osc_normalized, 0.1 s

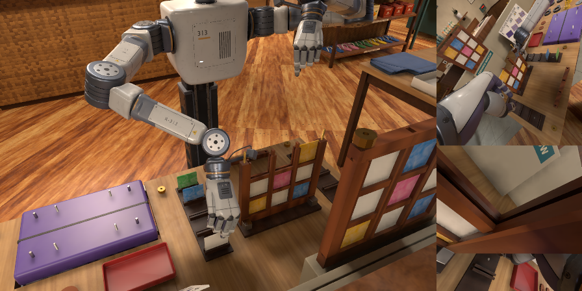R 679 -215 84, 0 -25 -97, 100 -1 0, 6, tips 15 32 124, 15 62 125, 6 44 74, -10 40 66, -21 39 60. L 429 146 348, 0 0 -100, -77 64 0, 3, tips 15 -34 124, 16 -60 125, 7 -44 74, -10 -40 66, -21 -39 59. Base. Camera 1135 -393 719, -74 29 -60, 38 92 -3

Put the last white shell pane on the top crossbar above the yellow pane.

[-0.001, 0.000, -0.016, -0.006, 0.003, 0.006, 0.99, 0.000, 0.013, 0.000, 0.001, -0.014, 0.000, 0.000, 0.000, 0.000, 0.000, 0.000, 0.000, 0.000, 0.000, 0.000, 0.000, 0.000, 0.000, 0.000, 0.000, 0.000, 0.94, 0.000, 0.000, 0.000, 0.000, 0.000, 0.000, 0.000, 0.000, 0.000, 0.000, 0.000, 0.000, 0.000, 0.000, 0.000, 0.000, 0.000, 0.000]
